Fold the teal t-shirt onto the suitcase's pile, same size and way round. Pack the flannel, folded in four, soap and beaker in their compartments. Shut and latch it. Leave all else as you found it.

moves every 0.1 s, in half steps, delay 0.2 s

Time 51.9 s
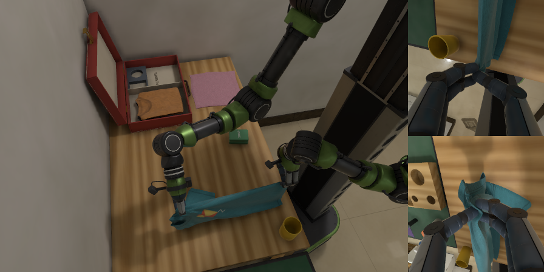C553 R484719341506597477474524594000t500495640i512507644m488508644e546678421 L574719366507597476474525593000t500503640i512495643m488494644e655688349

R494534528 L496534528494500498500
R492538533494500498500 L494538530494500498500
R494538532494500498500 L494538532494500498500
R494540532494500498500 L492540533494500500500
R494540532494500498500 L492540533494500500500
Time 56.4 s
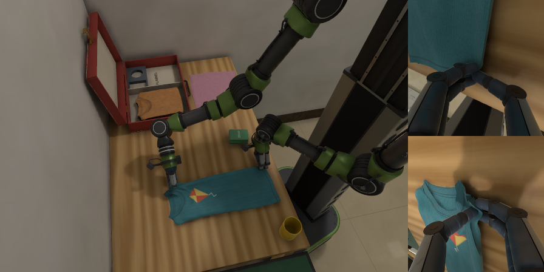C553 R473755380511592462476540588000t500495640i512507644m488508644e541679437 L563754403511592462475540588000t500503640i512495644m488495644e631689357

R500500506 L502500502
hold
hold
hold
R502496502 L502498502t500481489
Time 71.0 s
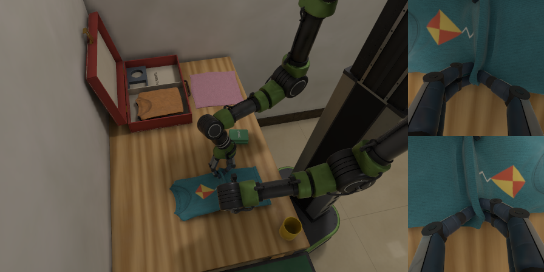C553 R521745390489593465404480480002t500492641i512510645m488512645e585675449 L527745359475593528596519521001t500508642i512490645m488490645e609670349

R504444502495500522500 L504444500495500522500
R504444500495500522500i500480490 L504442502495500522500
R504444500495500522500 L504444502495500522500
R504444500495500522500 L504444502495502522500
R504442500495500520500 L504444500497502522500
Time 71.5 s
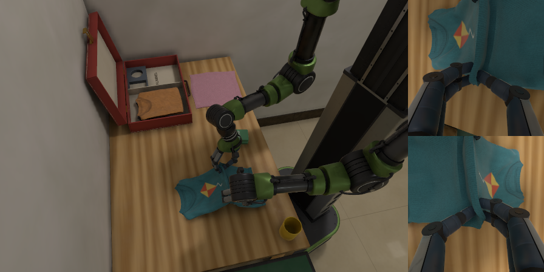C553 R521734390476589462408466480002t500492641i512510645m488512645e592674453 L527734359462589525592534520001t500508641i512490645m488490645e619673350

R504444502495500520500 L504444500497500520500
R504444502495500520500 L504444500497500520500
R504444502495500520500 L504444500495500518500
R504444500495500520500 L504444502495500518500
R504444502495500518500 L504444502495500518500
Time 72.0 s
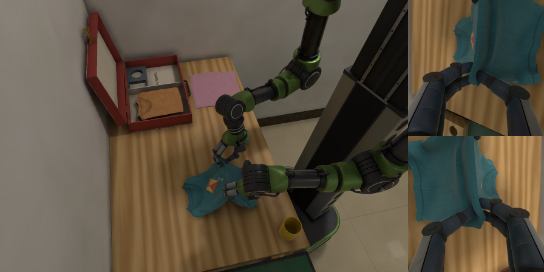C553 R521723389464584459414453481002t500492641i512510645m488512646e598673458 L527723359450583523586547519001t500507641i512490645m488490645e626674351

R504448500497500518500 L504448502497500518500
R504452500497500516500 L504452500497500518500
R502460500497500514500 L502460500497500514500
R502468500497500512500 L502468500499500512500
R502478502 L502480500
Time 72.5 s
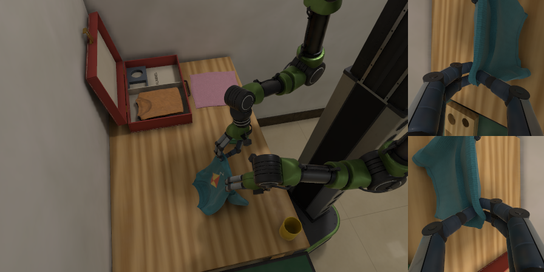C553 R521713389454578457420443483001t500493641i512510645m488512646e601672461 L527713359441578521580557517000t500507641i512490645m488490645e631675351

hold
L502494500
hold
hold
R502500500
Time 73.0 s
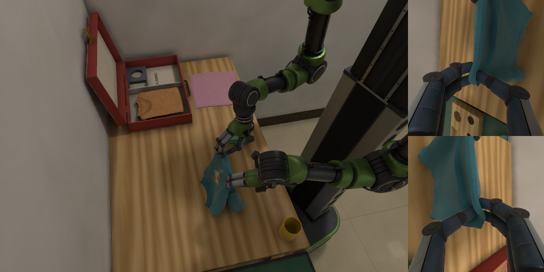C553 R521710389451575456422440483001t500493641i512510645m488512646e602672462 L527710359438575521578560517000t500507641i512490645m488490645e632675352

hold
R502496500 L502496502
R502484500e498486498 L502484502e500486500
R502466502e498468498 L502466500e500468500
R502448502e498452498 L502446500e498452500
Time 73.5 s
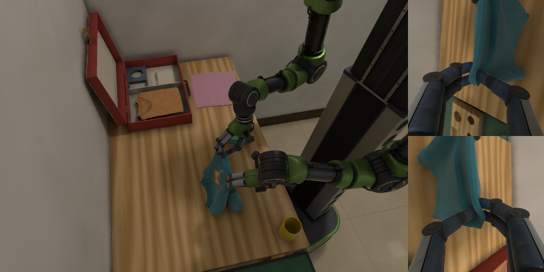C553 R521710389451575456422440483001t500493641i512510645m488512646e602672462 L527710359438575521578560517000t500507641i512490645m488490645e632675352

R502432502e498444498 L502432500e498444500
R504430502e498442498 L502430500e498442500
R502434500e498442498 L502434500e498442500
R502440500e498442498 L502440500e500442500
R502442500e498442498 L502442500e500442500
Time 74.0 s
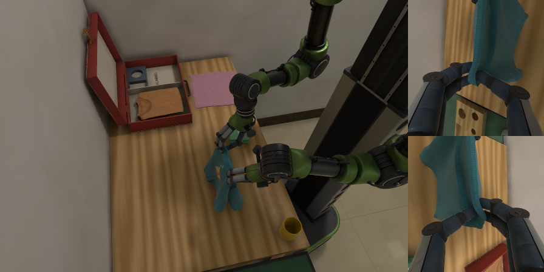C553 R521701390451575456422440483001t500493641i512510645m488512646e602664462 L527701359437575521578560517000t500507641i512490645m488490645e632667352

R502442500e500442500 L502444502e500442500
R502450502e500442500 L504450502e502442500
R502464502e502452500 L504464502e504452500
hold
L502492500
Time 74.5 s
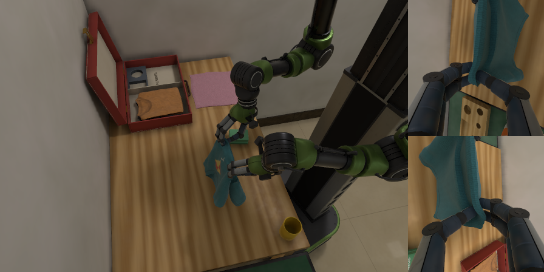C553 R521689389451575456422440483001t500493641i512510645m488512646e602651462 L527689359438575521578560517000t500507641i512490645m488490645e632654352

hold
hold
hold
hold
hold
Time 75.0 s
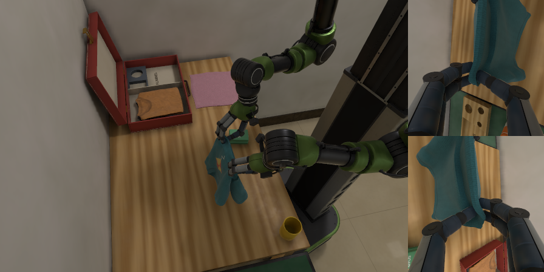C553 R521688389451575456422440483001t500493641i512510645m488512646e602649462 L527688359438575521578560517000t500507641i512490645m488490645e632652352

hold
hold
hold
hold
hold
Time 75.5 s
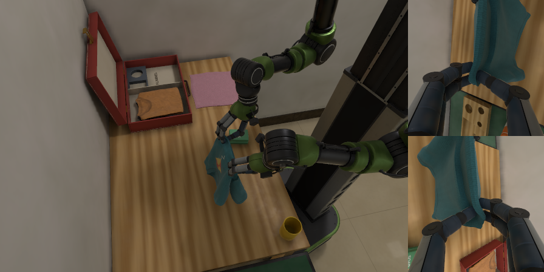C553 R521688389451575456422440483001t500493641i512510645m488512646e602649462 L527688359438575521578560517000t500507641i512490645m488490645e632652352

hold
hold
hold
hold
hold
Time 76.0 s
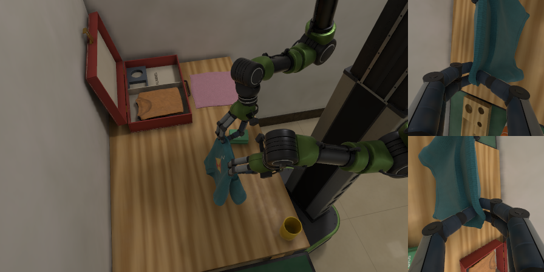C553 R521688389451575456422440483001t500493641i512510645m488512646e602649462 L527688359438575521578560517000t500507641i512490645m488490645e632652352

hold
hold
hold
hold
hold
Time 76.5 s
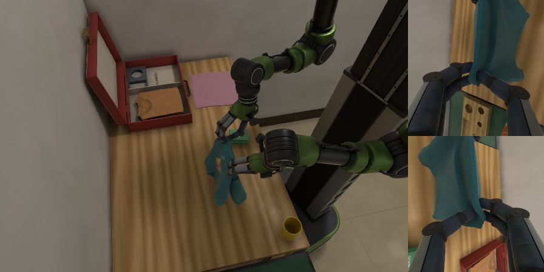C553 R521688389451575456422440483001t500493641i512511645m488512646e602649462 L527688359438575521578560517000t500507641i512490645m488490645e632652352

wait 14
R502490500e498490500 L502490500e500490500
R502476500e498478500 L502476500e500478500
R502466500e500468500 L502466500e500468500
R504468502e500470500 L504468502e500468500
R504480502 L504480502
hold
hold
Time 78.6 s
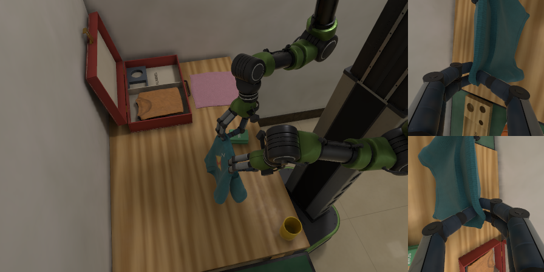C553 R521683389451575456422440483001t500493641i512511645m488512646e602646462 L527683359438575521578560517000t500507641i512490645m488490645e632649352

hold
hold
hold
B500495498
B499488495
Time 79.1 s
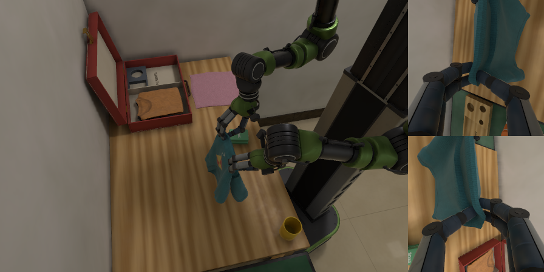C553 R521683389451575456422440483001t500493641i512511645m488512646e602644462 L527683359438575521578560517000t500507641i512490645m488490645e633647352

L500498502498500500500 B498478491
B497470488
B497462485
B496455482
B495449479
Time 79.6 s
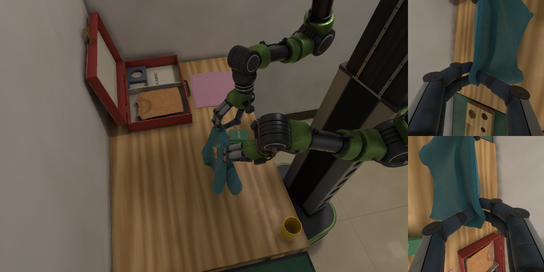C553 R515683403449575458422439486001t500493641i512511645m488512646e599644474 L521683373438575522579560514000t500507641i512490645m488490645e625647362

B494444476
B494439475
B494435473
B494433472
B493432472
